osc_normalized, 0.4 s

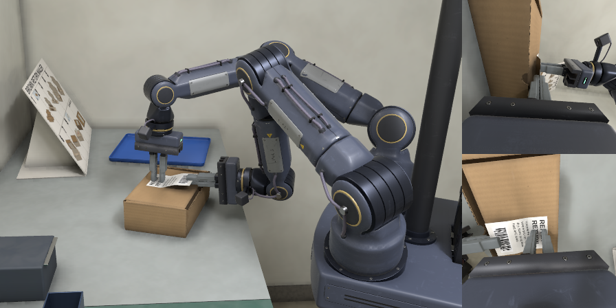R 598 -8 87, 3 1 -100, 99 16 3, 11. L 512 -24 90, 98 16 -9, 9 1 100, 0. Base. Camera 10 1098 632, 31 -88 -36, -94 -35 4

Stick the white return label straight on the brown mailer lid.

[0.000, 0.000, 0.000, 0.000, 0.000, 0.000, 0.81, 0.000, 0.000, 0.000, 0.005, 0.004, -0.002, 0.73, 0.000, 0.000, 0.000]
